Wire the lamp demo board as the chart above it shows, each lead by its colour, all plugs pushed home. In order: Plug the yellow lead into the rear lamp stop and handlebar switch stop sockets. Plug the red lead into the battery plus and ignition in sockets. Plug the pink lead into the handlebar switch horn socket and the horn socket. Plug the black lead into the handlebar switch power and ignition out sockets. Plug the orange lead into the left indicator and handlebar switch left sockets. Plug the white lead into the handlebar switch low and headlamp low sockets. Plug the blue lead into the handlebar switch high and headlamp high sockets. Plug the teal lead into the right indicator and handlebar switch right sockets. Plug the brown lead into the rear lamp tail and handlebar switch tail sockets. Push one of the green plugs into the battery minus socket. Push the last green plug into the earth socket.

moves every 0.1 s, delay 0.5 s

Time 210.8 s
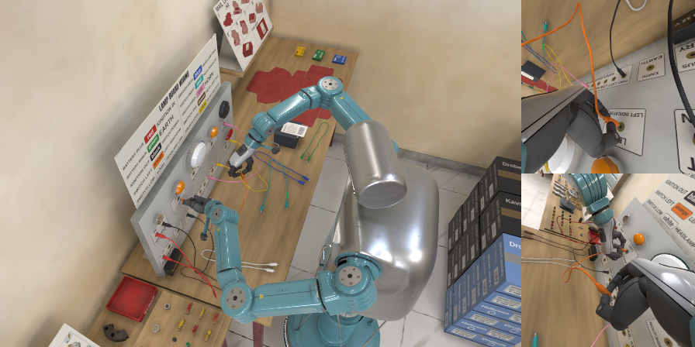C550 R481771473500600500412500452000t520536606i519556607m506545563e561717526 L432773447408500539472429435001t519465606i519444607m507454563e487751345

R499501500 L492500501
L491500501
L490500501
Rt499513493 L490500502
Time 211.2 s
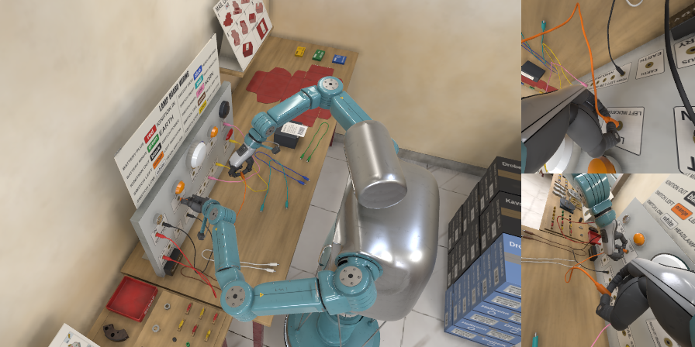C550 R481771473500600500412500452000t520536606i519556607m506545563e561717526 L430773448408501540471429435001t519465606i519444607m507454563e486750346

L489500502
L489500502
hold
hold
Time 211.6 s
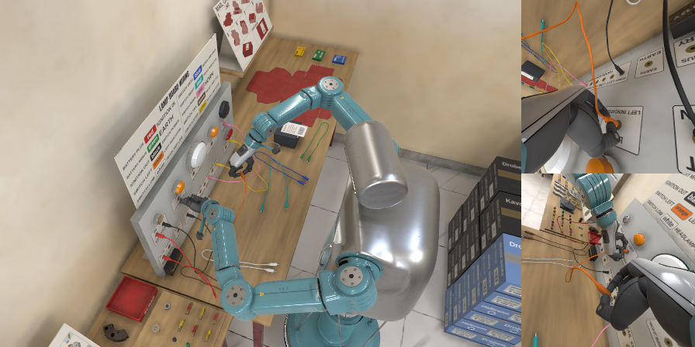C550 R481771473500600500412500452000t520536606i519556607m506545563e561717526 L429773448408501540471429435001t519465606i519444607m507454563e486750347

hold
L494500500
L498500500
L499500500t501481489i504517489
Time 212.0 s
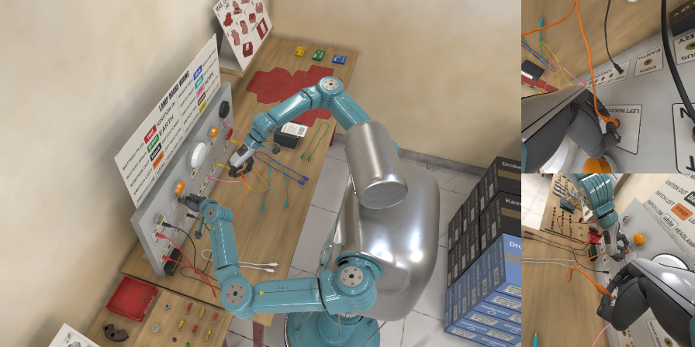C550 R481771473500600500412500452000t518536606i519556607m506545563e561717526 L428773448408501540471429435002t519465606i519444607m507454563e486749348

L500500500
L501500500
Lt501483490i503516490
Lt501487492i503513492m500500499
Lt500491495i502509495
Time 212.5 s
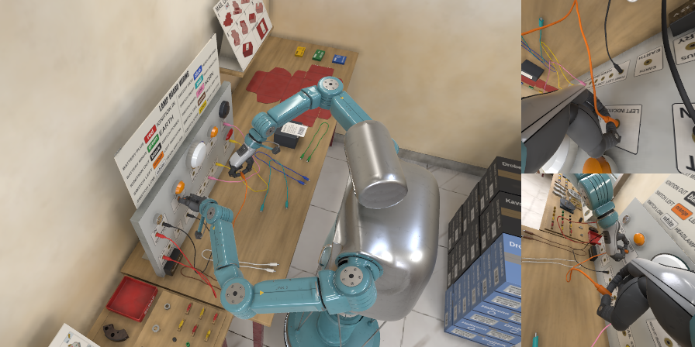C550 R481771473500600500412500452000t518536606i519556607m506545563e561717526 L428773448408501540471429435001t519465606i519444607m507454563e486750347

Lt500494497i501506497
Lt500498499i500502499
Lt500501500i500499500m500500501
Lt500501500
